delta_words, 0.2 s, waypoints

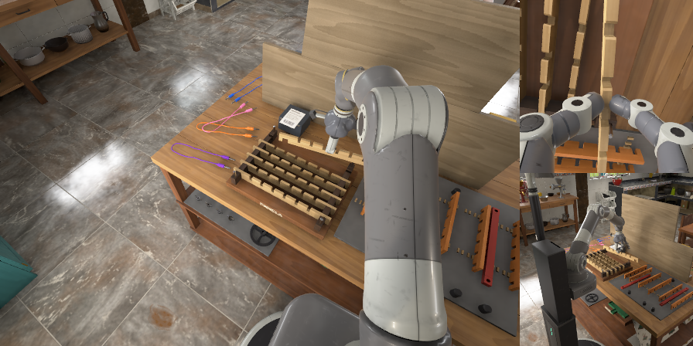R 269 710 647, 3 100 7, 38 -7 92, 4, tips 0 -15 175, 30 97 176, 0 13 177, -30 99 175. Base. Camera 872, 0 81 59, 100 0 0

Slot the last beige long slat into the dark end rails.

R left 42 down 2 away 29 cw 6 close 4t500513494i500500500m500480491r500500500 B500500500
